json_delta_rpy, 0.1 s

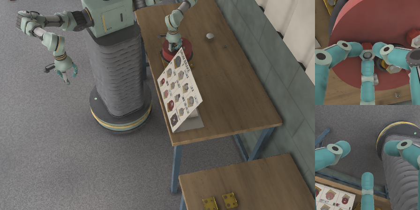R 444 -429 323, 1 1 -100, -93 36 0, 50, tips 0 -33 147, 28 16 147, -28 17 146. L 371 282 148, -6 12 -99, -100 0 7, 16, tips 0 16 146, 14 -8 146, -14 -8 147. Base. Camera 1621 -578 1518, -52 31 -80, 51 86 0

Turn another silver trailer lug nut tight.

{"left": {"position": {"x": 0.7, "y": -0.4, "z": 1.2}, "rotation": {"roll": 0.9, "pitch": -1.5, "yaw": 10.5}, "grip": 0.14, "thumb": {"thumb_x": 0.0, "thumb_y": 1.5, "thumb_z": 0.0}, "index": {"index_x": 1.3, "index_y": -0.7, "index_z": 0.4}}}
